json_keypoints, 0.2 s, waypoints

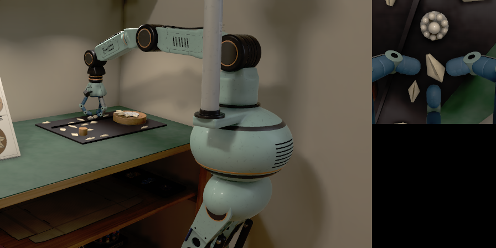R 688 -13 16, -2 -3 -100, 100 -8 -2, 33, tips 0 -26 133, 21 12 132, -21 12 133. Base. Camera -804 1252 518, 60 -76 -25, -77 -63 9
{"arm": {"points": [690.2, -8.8, 136.3, 661.6, -10.6, 16.8, 714.2, -14.7, 16.0], "thumb": [0.0, -25.6, 132.9], "index": [20.6, 11.6, 132.4], "middle": [-20.8, 11.8, 132.5]}, "base": [0.0, 0.0, 0.000]}

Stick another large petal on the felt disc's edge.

{"arm": {"points": [683.4, 7.2, 149.0, 656.8, 6.7, 29.3, 707.3, 0.9, 28.8], "thumb": [0.0, -23.7, 132.8], "index": [20.7, 11.0, 132.4], "middle": [-20.7, 11.6, 132.4]}, "base": [-0.2, 0.0, 0.000]}
